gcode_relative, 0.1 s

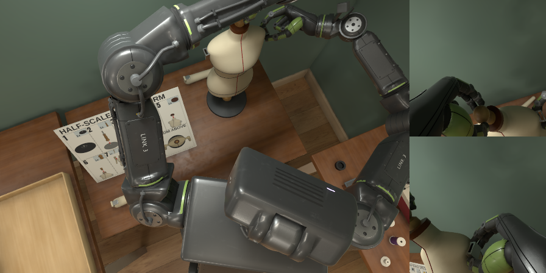R 547 -7 411, -46 82 -35, 87 50 1, 19, tips 15 28 124, 24 63 125, 7 62 125, -10 43 56, -22 42 51. L 499 76 542, 0 0 -100, -71 -71 -1, 27, tips 15 -25 125, 24 -67 126, 6 -66 126, -10 -40 66, -21 -39 60. Base. Camera 36 95 1109, 25 5 -97, 13 -99 -1

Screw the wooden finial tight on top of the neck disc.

T1 G91 G1 X0.0 Y0.0 Z0.0 A0.0 B0.0 C0.0 S4.7
T2 G91 G1 X0.7 Y-0.1 Z-0.3 A0.0 B-0.1 C-2.0 S10.8
T2 M100 (thumb) 0.8 -4.4 -0.9
T2 M100 (index) -0.7 2.0 -0.7
T2 M100 (middle) 0.0 1.2 -1.2
T2 M100 (ring) 0.0 0.3 -2.3
T2 M100 (little) 0.0 0.1 -2.0
